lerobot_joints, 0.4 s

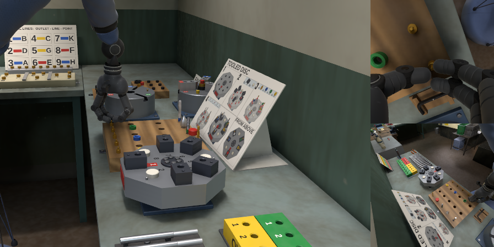R joints -26 133 24 138 -53 19 37, 509 -338 860, -2 3 -100, -60 80 4, 0, tips 0 -13 158, 15 10 160, -15 8 159. Torso joints 496. Camera -167 -1609 1356, 59 74 -33, 79 -61 3
{"j1.pos": -26.5, "j2.pos": 133.3, "j3.pos": 23.7, "j4.pos": 138.2, "j5.pos": -53.3, "j6.pos": 18.9, "j7.pos": 36.7, "grip.pos": 0, "thumb_x.pos": 0.0, "thumb_y.pos": -13.3, "thumb_z.pos": 157.8, "index_x.pos": 15.2, "index_y.pos": 10.5, "index_z.pos": 159.5, "middle_x.pos": -15.2, "middle_y.pos": 8.1, "middle_z.pos": 159.1, "t1.pos": 496.2}

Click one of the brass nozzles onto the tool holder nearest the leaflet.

{"j1.pos": -25.4, "j2.pos": 133.4, "j3.pos": 23.9, "j4.pos": 138.1, "j5.pos": -53.7, "j6.pos": 20.2, "j7.pos": 36.7, "grip.pos": 2, "thumb_x.pos": 0.0, "thumb_y.pos": -13.4, "thumb_z.pos": 158.6, "index_x.pos": 15.2, "index_y.pos": 11.7, "index_z.pos": 159.8, "middle_x.pos": -15.2, "middle_y.pos": 11.7, "middle_z.pos": 159.8, "t1.pos": 496.3}
